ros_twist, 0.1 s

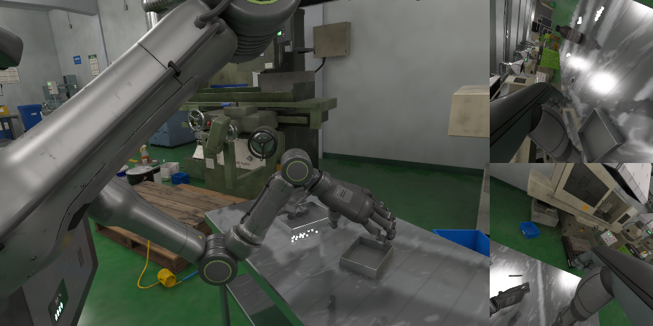R 709 -10 1427, 0 0 -100, 100 0 0, 114, tips 18 -13 147, 25 124 148, 5 125 149, -15 125 145, -33 123 122. L 767 122 904, 47 32 -82, -56 83 0, 114, tips 18 13 147, 25 -123 149, 5 -125 150, -15 -125 145, -34 -123 122. Camera 338 -490 1310, 22 93 -28, 97 -25 -7

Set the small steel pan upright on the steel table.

right_twist: {linear: {x: 0.000, y: 0.000, z: 0.000}, angular: {x: 0.00, y: 0.00, z: 0.00}}
right_gripper: {position: 0.114}
right_thumb: {thumb_x: 0.000, thumb_y: 0.000, thumb_z: 0.000}
right_index: {index_x: 0.000, index_y: 0.000, index_z: 0.000}
right_middle: {middle_x: 0.000, middle_y: 0.000, middle_z: 0.000}
right_ring: {ring_x: 0.000, ring_y: 0.000, ring_z: 0.000}
right_little: {little_x: 0.000, little_y: 0.000, little_z: 0.000}
left_twist: {linear: {x: 0.002, y: 0.007, z: -0.001}, angular: {x: 0.00, y: 0.00, z: 0.00}}
left_gripper: {position: 0.114}
left_thumb: {thumb_x: 0.000, thumb_y: 0.000, thumb_z: 0.000}
left_index: {index_x: 0.000, index_y: 0.000, index_z: 0.000}
left_middle: {middle_x: 0.000, middle_y: 0.000, middle_z: 0.000}
left_ring: {ring_x: 0.000, ring_y: 0.000, ring_z: 0.000}
left_little: {little_x: 0.000, little_y: 0.000, little_z: 0.000}
